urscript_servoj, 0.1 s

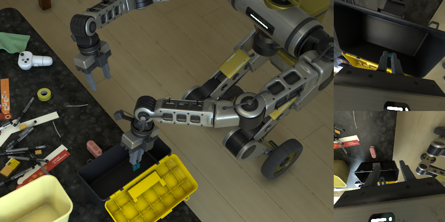R joints 74 30 -55 61 81 -103 102, 559 -213 237, -7 27 -96, -97 -26 0, 55. L joints 77 0 -88 46 67 -79 -37, 593 30 120, 20 9 -98, -98 -8 -21, 12. Torso joints 106. Camera 1110 669 1435, -43 -44 -79, -78 62 8
servoj([1.2977, 0.5314, -0.9623, 1.0576, 1.4076, -1.7961, 1.7736]) # right
rq_move(127) # right
servoj([1.3472, 0.0073, -1.5305, 0.8070, 1.1713, -1.3728, -0.6394]) # left
rq_move(227) # left
set_torso([0.106])

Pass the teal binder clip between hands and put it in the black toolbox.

servoj([1.2783, -0.0324, -1.5426, 0.7126, 1.1369, -1.2942, -0.6681]) # left
rq_move(254) # left
